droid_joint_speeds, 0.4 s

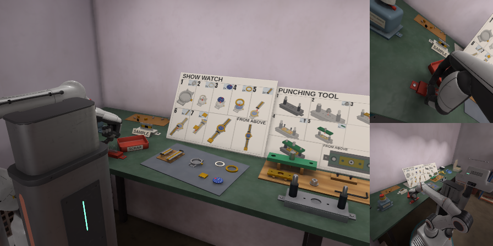R joints 91 -43 135 -14 60 -19, 83 -332 36, 0 -1 -100, 3 -100 1, 0, tips 24 55 154, 26 77 157, 9 64 89, -15 61 79, -31 59 72. Torso joints 193. Base. Camera -793 345 539, 54 -77 -35, -82 -57 0

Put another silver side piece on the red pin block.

[0.00, -0.01, 0.06, 0.02, -0.07, 0.02, 1.00, 0.000, 0.000, 0.000, 0.000, 0.000, 0.000, 0.000, 0.000, 0.000, 0.000, 0.000, 0.000, 0.000, 0.000, 0.000, 0.000, 0.000, 0.000, 0.000]
